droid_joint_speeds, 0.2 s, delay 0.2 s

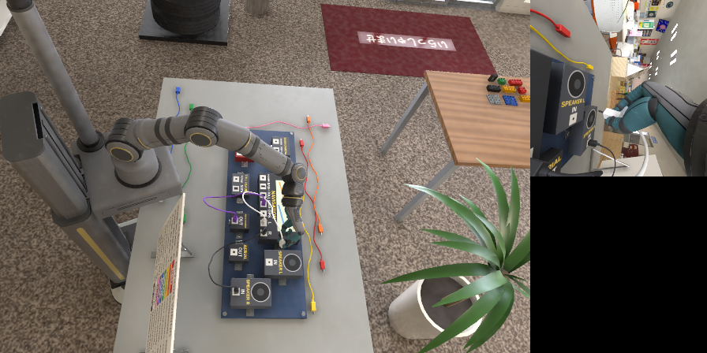R joints 32 54 1 72 109 -71 -110, 401 -412 148, -66 -29 -69, 25 -96 16, 3, tips 14 28 104, 13 49 105, 6 38 53. Torso joints 580. Base. Camera 89 -705 1184, 29 44 -85, 91 -40 11

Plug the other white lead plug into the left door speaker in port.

[0.01, 0.22, -0.02, -0.08, -0.03, 0.07, 0.10, 1.00, 0.005, 0.004, -0.004, 0.000, 0.000, 0.000, 0.000, 0.000, 0.000, 0.000, 0.000, 0.000, 0.00]
